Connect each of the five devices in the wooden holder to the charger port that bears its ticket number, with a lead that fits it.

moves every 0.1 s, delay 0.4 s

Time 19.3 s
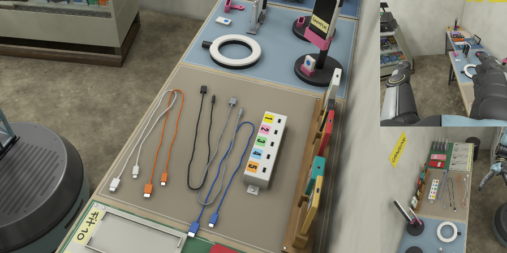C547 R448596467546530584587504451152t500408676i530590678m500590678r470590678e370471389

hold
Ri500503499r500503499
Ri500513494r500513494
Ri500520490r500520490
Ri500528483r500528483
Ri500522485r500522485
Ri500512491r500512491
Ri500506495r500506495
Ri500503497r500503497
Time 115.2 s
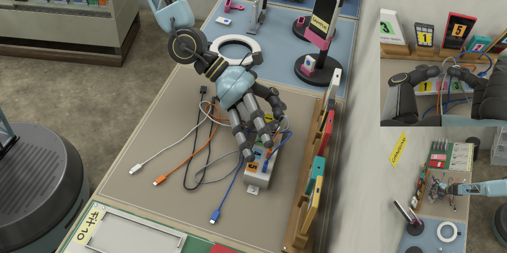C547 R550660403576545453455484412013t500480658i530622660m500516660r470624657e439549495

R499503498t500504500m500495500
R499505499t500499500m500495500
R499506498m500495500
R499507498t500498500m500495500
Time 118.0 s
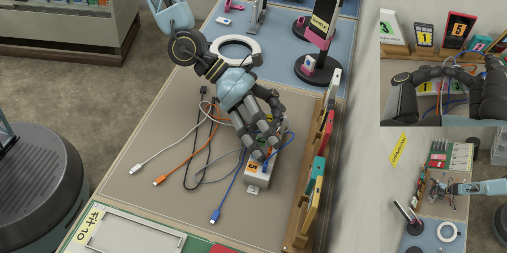C547 R550660402577545454455485412000t500486657i530601674m500507660r470598676e439549493

hold
R500505498499500501500i500499500r500500499
R500503500t500507496i500506497m500489492r500507496
R500502500499500500500t500501499i500515491m500501497r500519488
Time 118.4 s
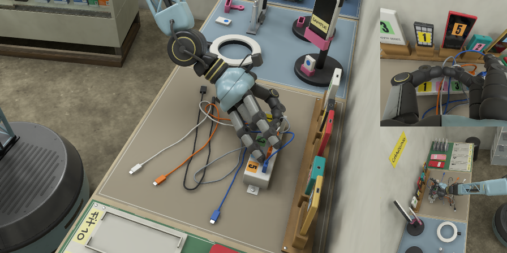C547 R550660402577545454456485412000t500486657i530600675m500507660r470598676e439549492

Rt500496501i500516490m500509500r500521486
R500502499t500495501i500519485m500510501r500519486
Rt500495501i500511491m500509502r500512491
Rt500495501i500509492m500506501
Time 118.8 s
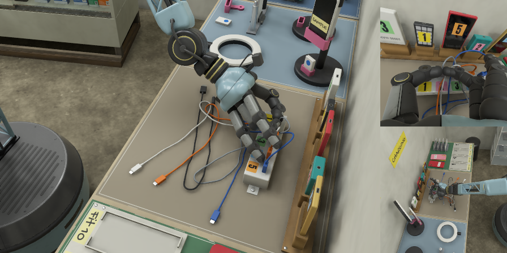C547 R550660402576545454456485412000t500486657i530605672m500507660r470605671e439549493

hold
Rt500496502
Rt500494502m500503500
R498499502t500490503m500507500
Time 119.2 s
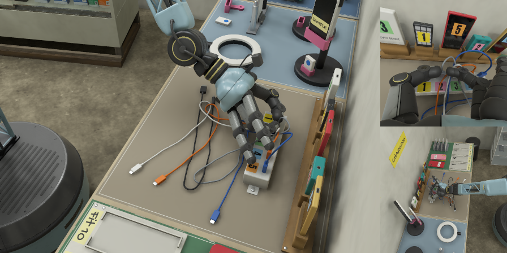C547 R550660402576545454455485412010t500483657i530622659m500516660r470624657e439549493

R495496504501500501500t500489503m500507500
R489489508504501502500t500491502m500506500
R484481510506503503500t500499500m500501500
R481475513510505504500t500503499m500498500e482456496
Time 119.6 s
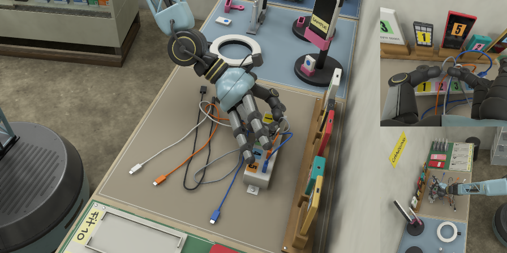C547 R550660402576545454456484412017t500479657i530624657m500520660r470625657e439549493

R479473515513506506500t500504499m500497500
R479471515515507507500
R479471515515507508500t500502500
R481473516515507508500
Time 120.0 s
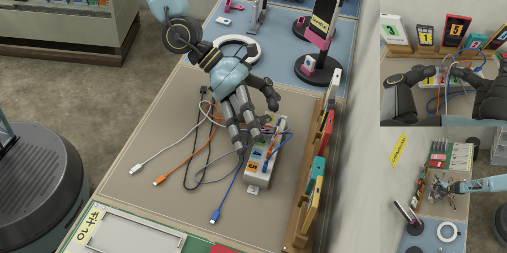C547 R544654407573552455452491413028t500473658i530624657m500524660r470625657e434535493

R482475517515508508500
R482477516515509509500
R483479516514510509500
R484482516513510509500
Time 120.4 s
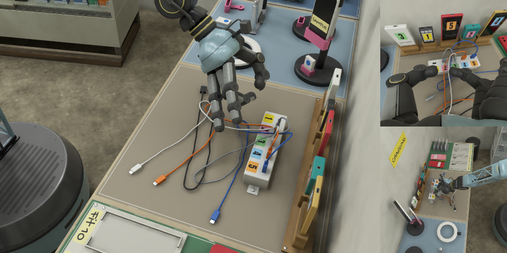C547 R534641414562569461442506418023t500476658i530625657m500522660r470625657e422514485

R485486517513511510500
R486490516513511510500
R487493516513511509500
R488497515513511509500
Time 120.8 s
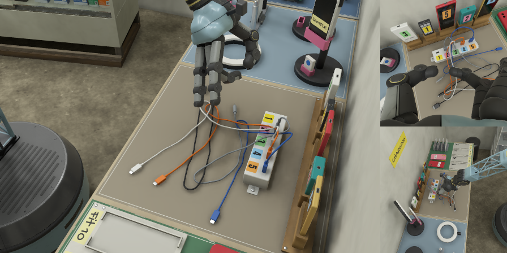C547 R527634420550580467432513428023t500476658i530625657m500522660r470625657e414503482

R488501515513511509500e501500490
R489506515513511509500e504503488
R489509514513511509500
R490513514513511509500
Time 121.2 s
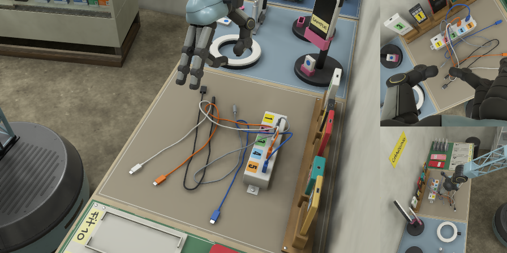C547 R521631427534591477419516443023t500476658i530625657m500522660r470625657e411501481

R491517513513511508500
R491520512513511508500
R492522511513511508500
R492525511513511508500
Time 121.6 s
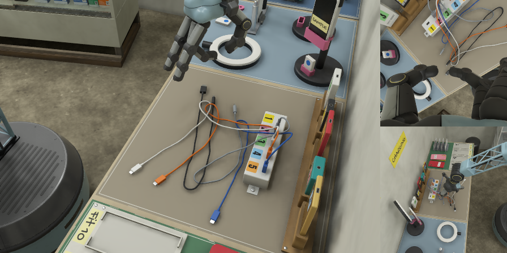C547 R516635434520597490409514460022t500476658i530625657m500522660r470625657e413503477

R493527510513511508500
R493528509513511508500
R494528507513511507500
R495528506513511507500
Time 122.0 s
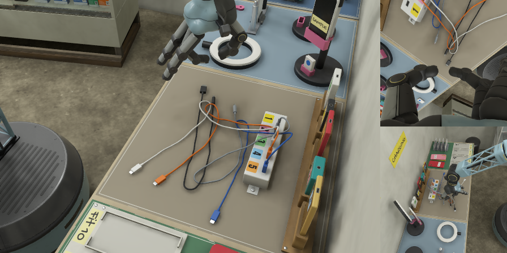C547 R512646440507599508402509481022t500476658i530625657m500522660r470625657e419509471

R496527506513511507500
R496525505513511507500
R497522503513511507500
R498518501512510506500
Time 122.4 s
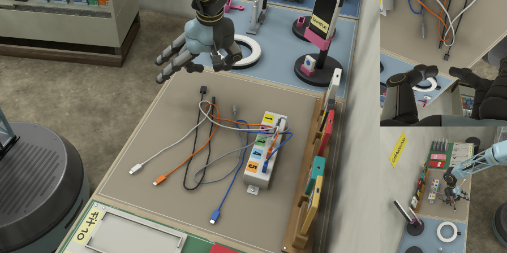C547 R510656444501597523400501496022t500476658i530625657m500522660r470625657e426518463

R499514500510509505500
R499509500507506504500
R499504500504504502500
R500501499502502501500
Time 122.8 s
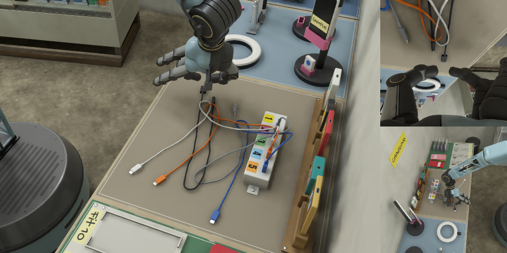C547 R508666446496591541401491512022t500476658i530625657m500522660r470625657e431528454

hold
R500501500
hold
hold
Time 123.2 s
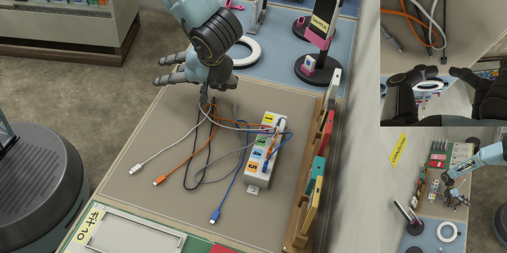C547 R508668446496588548403485518022t500476658i530625657m500522660r470625657e432532450

R499502501
R499504502
R499505502
R499505501500499500500
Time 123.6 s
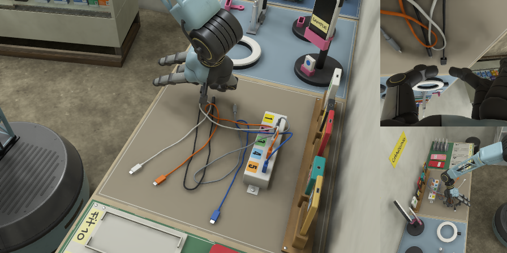C547 R508669446496588548403485518022t500476658i530625657m500522660r470625657e432532450

R499506501
R499506502
R499505502
R499505501
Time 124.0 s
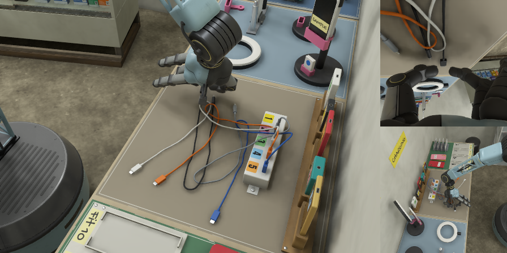C547 R508671447495588548403485517022t500476658i530625657m500522660r470625657e433533450

R500505501
R500506500
R500506500
R500506500
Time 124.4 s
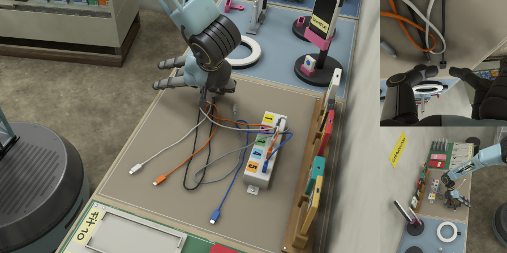C547 R507673447495588548402485517022t500476658i530625657m500522660r470625657e433534450

R500505500
R499505500
R499506500
R499499500
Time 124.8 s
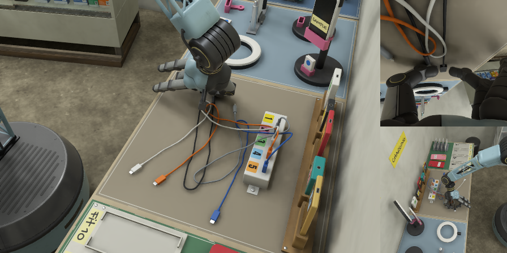C547 R508676447495588548402485517022t500476658i530625657m500522660r470625657e434536450

hold
Rt500499501
hold
hold
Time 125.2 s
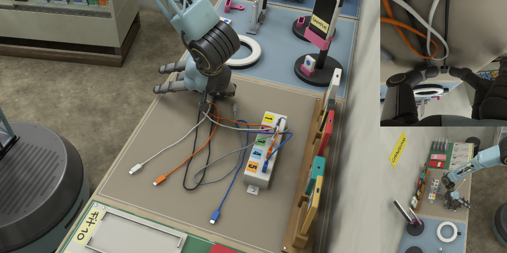C547 R508676447495588547402486517022t500477657i530625657m500522660r470625657e434536450

hold
Rt500502500m500498500
Rt500505500m500495500
hold
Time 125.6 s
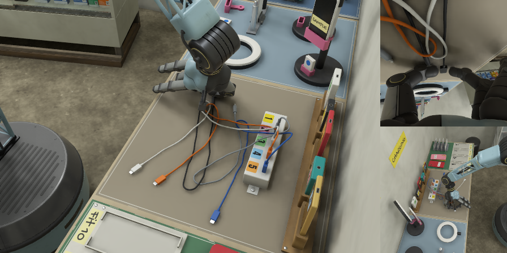C547 R507676447495588548402486517022t500476658i530625657m500522660r470625657e434536450

Rt500504500m500495500
Rt500503500m500495500
Rt500503500m500495500
Rt500504500m500495500
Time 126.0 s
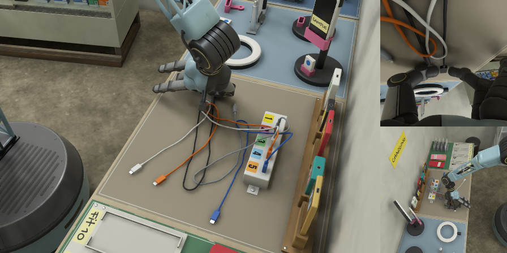C547 R507676447495588548402485517014t500480658i530625657m500518660r470625657e434536450

Rt500500498i500499501m500497498
Rt500502497i500496503m500494496r500497503
Rt500504496i500493506m500490494r500492507
Rt500505497i500492506m500491495
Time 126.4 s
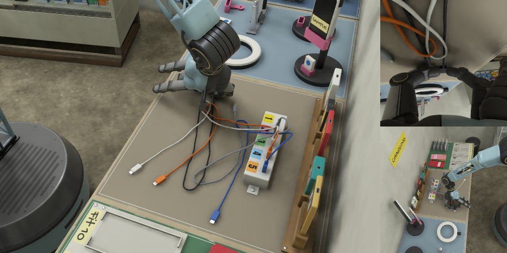C547 R507676447495588548402485517010t500482659i530625657m500515661r470625657e434536450

Rt500506497i500492506m500490495r500491507
Ri500492506r500491507
Ri500492505r500492506
Ri500492505r500494504
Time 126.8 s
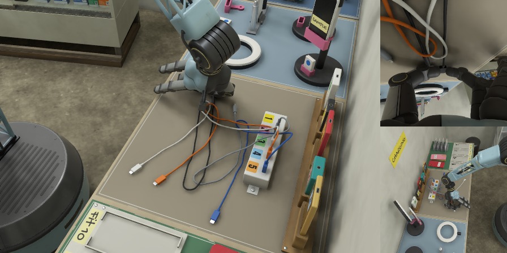C547 R507676447495588548402485517010t500481658i530619662m500514660r470619662e434536450

Rt500509496i500492505m500486492r500498501
R500498500t500514493m500479487
R500495500500499499500t500515492i500494504m500477485r500498501
R500491500498497498500t500516491i500493504m500476485r500495503
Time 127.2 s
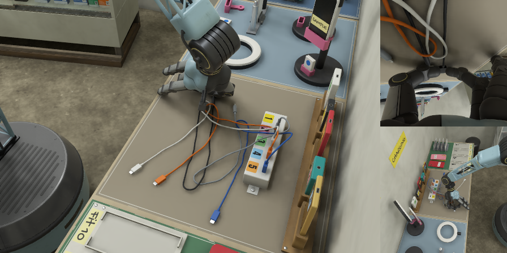C547 R507676447495588548402485517010t500481658i530609668m500514660r470609669e434536450

R501487499495495498500t500516490i500493504r500494503
R503482499492493497500i500493503r500495503
R505477498489491495500m500476484r500495502
R507473496488489494500r500495502
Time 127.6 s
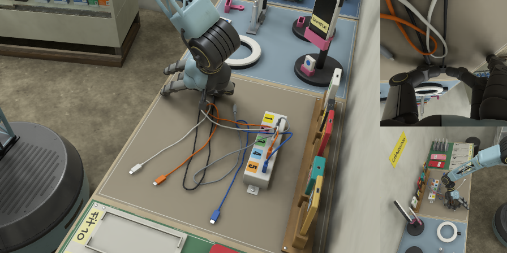C547 R507673447495589546402487514009t500482659i530601673m500514660r470606671e433534450

R509469494487488494500
R512466492487488494500i500500501r500495502
R514464491487488494500
R516462489486488494500
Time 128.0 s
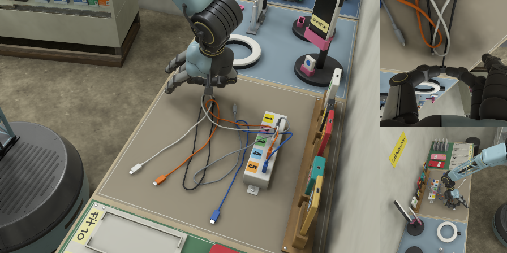C547 R509665446496594533400495504009t500482659i530595676m500514660r470599674e430526459

R518463488486487494500
R519463487487487493500
R521465486487488493500
R521468485487488493500
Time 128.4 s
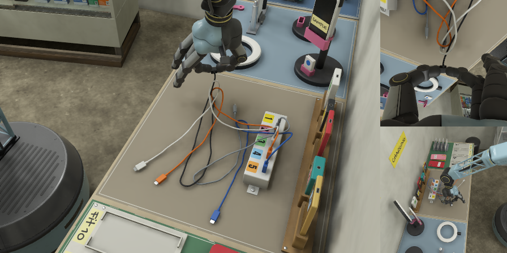C547 R515650441500599514401502486009t500482659i530595676m500514660r470595676e425517468

R522472485487488493500
R522475484488488493500
R522480484488488493500
R522486485488487493500
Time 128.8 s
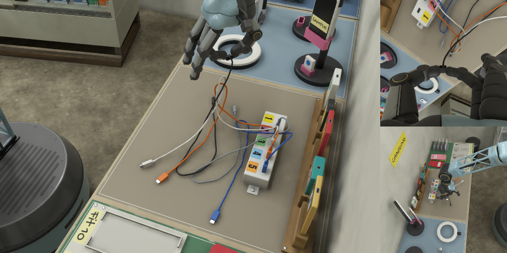C547 R524635435509600496406507467009t500482659i530595677m500514660r470595676e422512474

R522491485488488493500
R521496484487488492500
R519501485487488491500
R517506488487489491500
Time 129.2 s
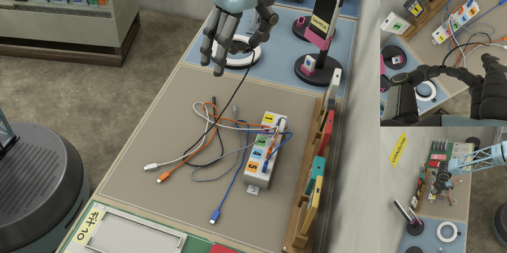C547 R534626428520596482415508448009t500482659i530595677m500514660r470595676e421511477

R515510489487490490500
R513514490487490490500
R511517491487491490500
R510521491487491489500
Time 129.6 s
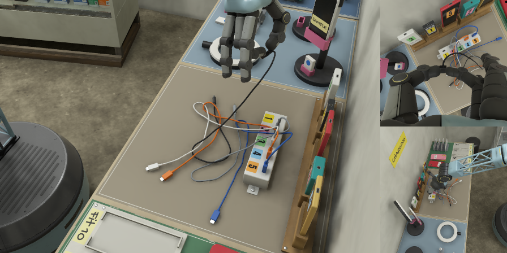C547 R542625421535588469426506433009t500482659i530595677m500514660r470595676e422512480

R509525493487491489500
R507527492487491490500
R506529494486491490500
R504532495486491490500
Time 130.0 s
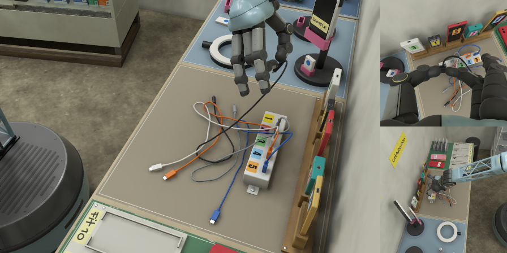C547 R548631417552576460437502422009t500482659i530595677m500514660r470595676e424517486

R503533496487492490500
R502531496488492491500e515556536
R500527497489494492500e511552532
R499520499492496494500e507540523
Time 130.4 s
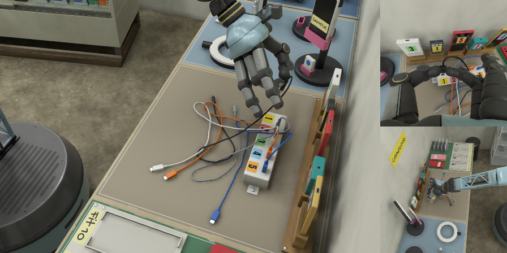C547 R552643415567559455448493415009t500482659i530595677m500514660r470595676e430531497

R499512498495498496500e504526514
R499505498e502513507
Re500505504
hold
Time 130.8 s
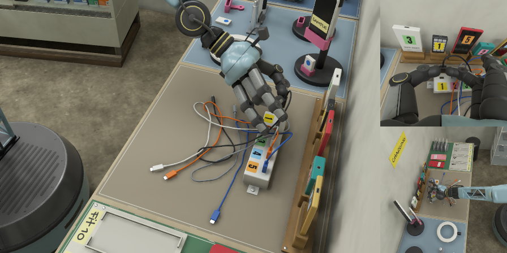C547 R553653414576545454456485412009t500482659i530595677m500514660r470595676e435550508

hold
R500501500
R499503500500499500500
R499505500
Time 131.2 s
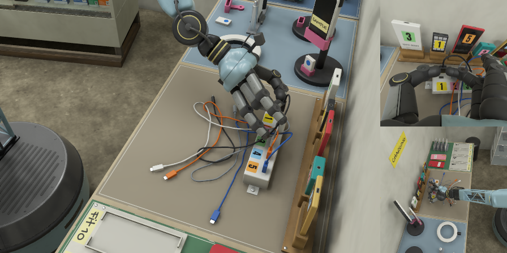C547 R553654414578543454456484412009t500482659i530595677m500514660r470595676e436553510

R499506499500499500500
R499506499499499500500
R499506499
R499506500500499501500
R499505500
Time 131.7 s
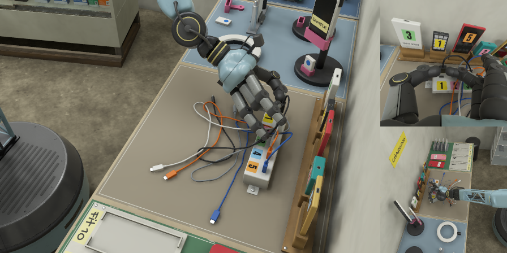C547 R553656414578543454457484411009t500482659i530595677m500514660r470595676e436554509

R499505499
R499505500
R499504500
hold
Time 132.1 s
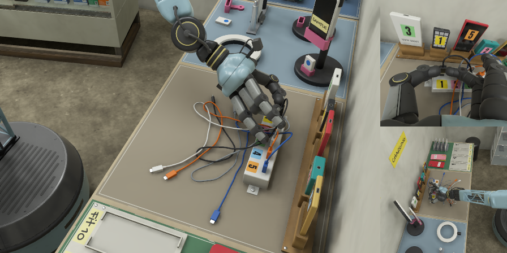C547 R552659413578543455459483411009t500482659i530595677m500514660r470595676e437555509

hold
hold
Rt500519488m500471481
R500500499500500499500t500521487m500470479
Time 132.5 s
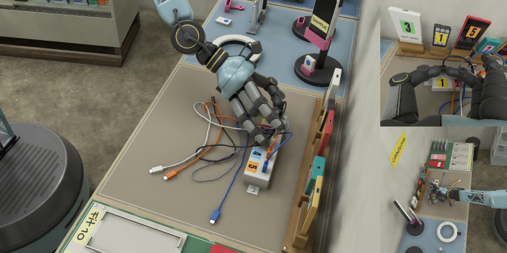C547 R552660413578543455459483411009t500482659i530595677m500514660r470595676e437556509

R501500499m500469478
R501501500500500499500t500521486
R501501500m500468477
R500502500
R500502500
R500503500
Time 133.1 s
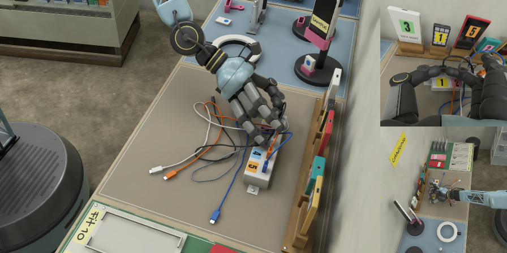C547 R552660413579543455458483411009t500482659i530595677m500514661r470595676e437557509

hold
R500503499
R500504499
hold
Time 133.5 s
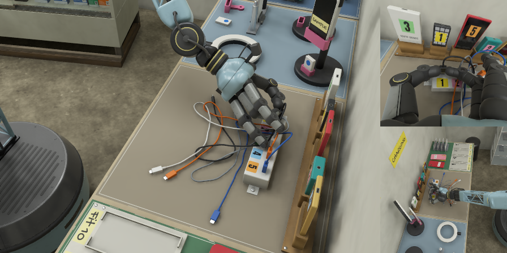C547 R552661413579542455458483411009t500482659i530595677m500514661r470595676e437558509

R500504499
Re500505503
hold
hold
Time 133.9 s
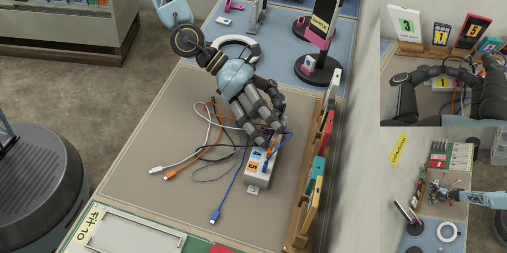C547 R552662413579542455458483411009t500482659i530595677m500514661r470595676e438558509

Rt500522485m500467476
Rt500523484m500466474
R500504499t500524484
R500505499500500501500
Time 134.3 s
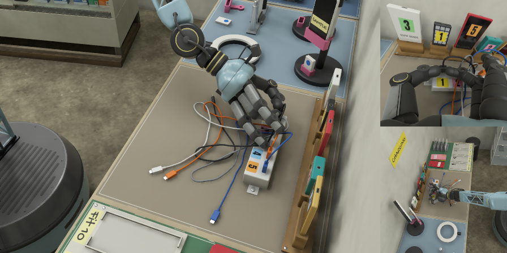C547 R552662413579542455458483411009t500482659i530595677m500514661r470595676e438559510

R500506499
R500506499500499501500
R500506499
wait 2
R500503499t500523484i500501499m500466475r500501500
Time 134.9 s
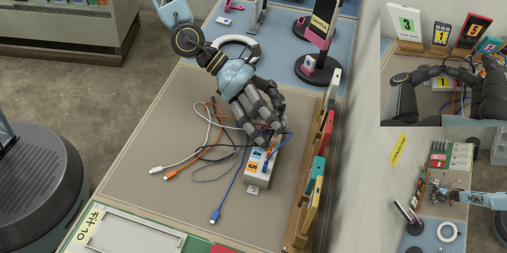C547 R552662413579543455459482411009t500482659i530595677m500514661r470595676e438559510

R500501500t500514490i500510494m500477485r500510495
Rt500501497i500517491m500496495r500520489
Rt500493499i500522487m500508499r500522486
Rt500492499i500518487m500510499r500516489
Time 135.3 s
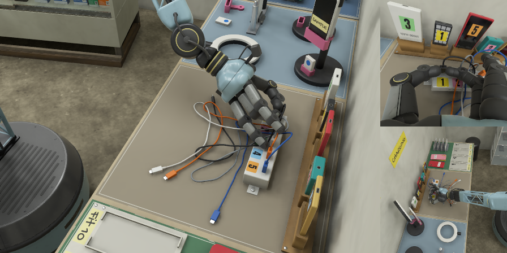C547 R552662413579543456459482410009t500482660i530595677m500514661r470595676e438559510

R500499500t500492500i500510492m500510501r500512490
R501497500t500497500i500505496m500504501
R502496500501501500500i500505496
R503495499502502500500i500505496
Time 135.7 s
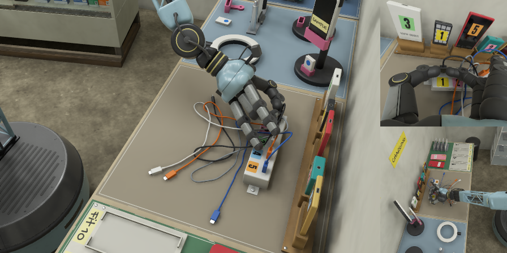C547 R552662413579543456459482410018t500478658i530617663m500519659r470617663e438559509

R503493499502503501500i500505496
R503493499502503501500
R503495500
R501498499501501500500
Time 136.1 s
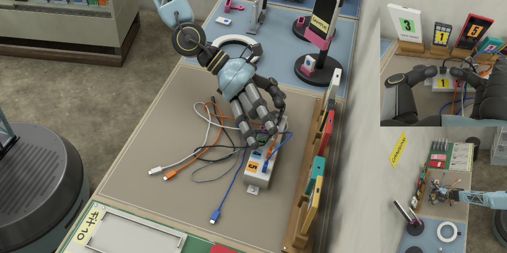C547 R553661413578544455458483411025t500475658i530621660m500523660r470624657e437557509

hold
hold
hold
Rt500502500m500498500
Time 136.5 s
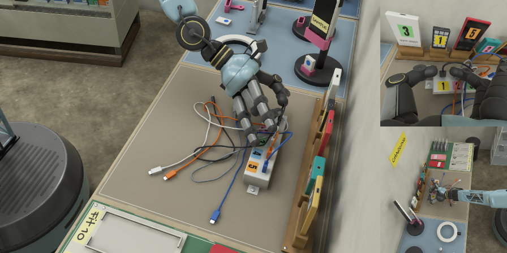C547 R554659413576545454455485412025t500475658i530624657m500523660r470624657e437555508

Rt500505500m500495500
R500501498m500495500
R499502497t500504500m500495500
R499502497t500503500m500495500
R499501499t500498500m500495500
Rm500495500
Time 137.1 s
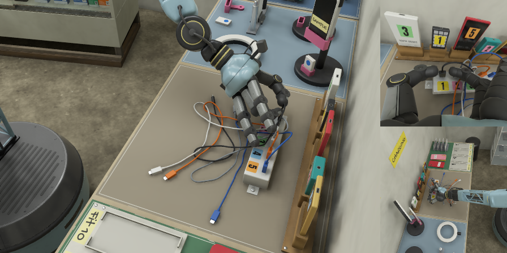C547 R554659413576545454455485412018t500478658i530624657m500519660r470624657e437555508

R500500499m500495500
R500500498m500495500
R499501498m500495500
R499502498t500504499m500498499r500500501
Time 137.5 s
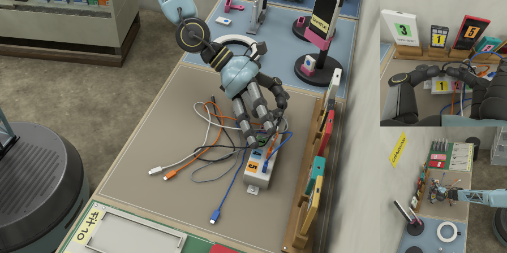C547 R554660412576545454455485412012t500478658i530624657m500514660r470624657e437556507

R499503499t500508497i500496503m500493495r500496504
R500504499t500512495i500493506m500487491r500493506
R500504499t500513494i500493506m500483489r500493506
R500505499i500492506r500492506
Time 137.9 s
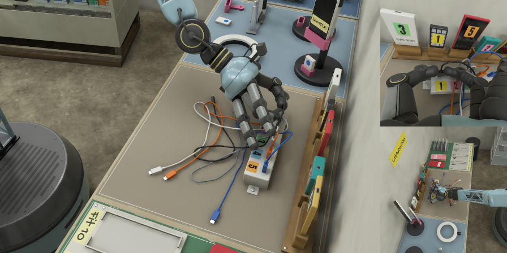C547 R554660411576545454456485412010t500477658i530624657m500510661r470625657e438556507

R500506498i500492506r500492506
R499507498i500492506r500492506
R499507498i500492505r500492505
R500508498i500492505r500492505
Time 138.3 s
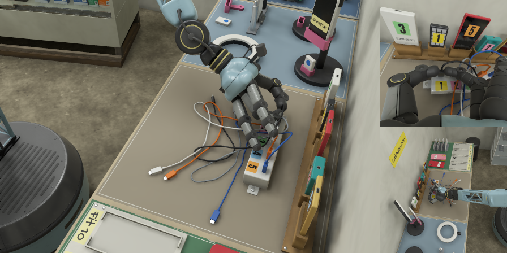C547 R554661412576545454456485412009t500478659i530617664m500511661r470617663e438556507

R500508498i500493504r500492505
R499508499t500513493i500493504m500482489r500492505
R500509498
R500510498i500495502r500496502
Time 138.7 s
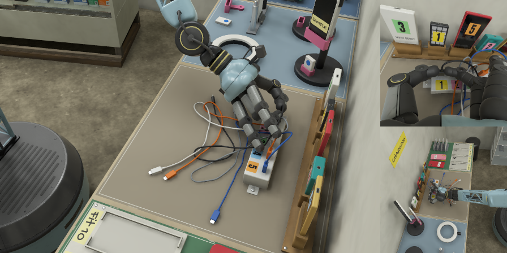C547 R554662411577545454456485412009t500479659i530606671m500511661r470606671e438557506

hold
Ri500497501
Ri500496502r500498501
hold
